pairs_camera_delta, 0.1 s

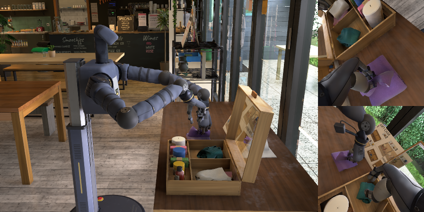R 185 72 1607, 2 95 30, 85 -18 50, 30, tips 15 24 124, 24 69 125, 6 69 125, -10 40 66, -21 39 60. L 238 152 1827, 0 75 66, -3 -66 75, 5, tips 13 -30 126, 24 -50 125, 4 -50 125, -10 -43 56, -22 -42 51. Base. Camera 743, -2 -95 -30

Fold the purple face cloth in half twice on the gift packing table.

R: position x=+0 y=+0 z=+0 thumb thumb_x=+0 thumb_y=+0 thumb_z=+0 index index_x=+0 index_y=+0 index_z=+0 middle middle_x=+0 middle_y=-1 middle_z=+1 ring ring_x=+0 ring_y=+0 ring_z=+0 little little_x=+0 little_y=+0 little_z=+0 | L: position x=+0 y=+2 z=-1 rotation rx=+0.4 ry=+0.0 rz=-0.1 grip=-5 thumb thumb_x=+4 thumb_y=-28 thumb_z=-9 index index_x=-3 index_y=+11 index_z=-5 middle middle_x=+1 middle_y=+9 middle_z=-5 ring ring_x=+0 ring_y=+0 ring_z=+0 little little_x=+0 little_y=+0 little_z=+0 | base forward=+0 left=+0 turn_left=+0.0
